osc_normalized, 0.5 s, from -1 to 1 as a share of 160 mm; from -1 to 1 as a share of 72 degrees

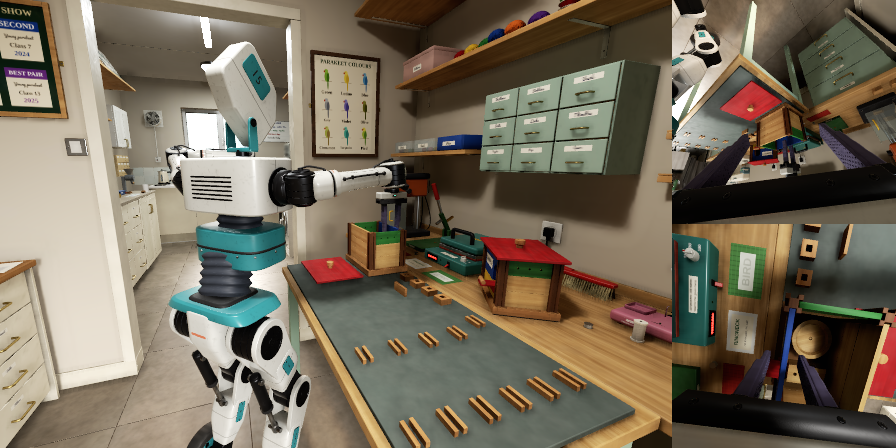R 581 -347 952, 0 0 -100, -73 68 0, 50. L 479 137 1095, 17 -71 -68, 97 23 0, 128. Base. Camera -678 -726 1240, 87 45 -20, 46 -89 0

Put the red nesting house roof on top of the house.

[-0.298, 0.291, 0.392, 0.000, -0.001, 0.299, 0.23, 0.000, 0.000, 0.000, 0.000, 0.000, 0.000, -1.00, 0.000, 0.000, 0.000]
